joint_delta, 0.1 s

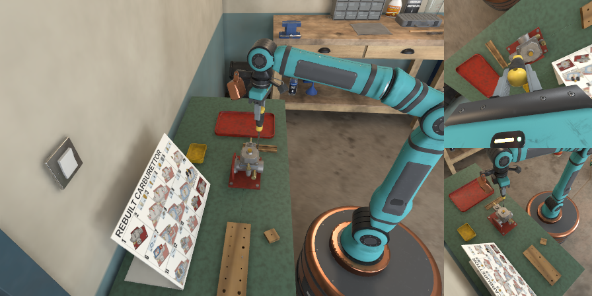R joints -4 -7 89 0 97 5, 576 32 286, 0 0 -100, 3 100 0, 31. Camera 338 846 871, 33 -67 -66, -91 -41 -4

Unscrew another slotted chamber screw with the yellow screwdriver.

R500500500503501165491
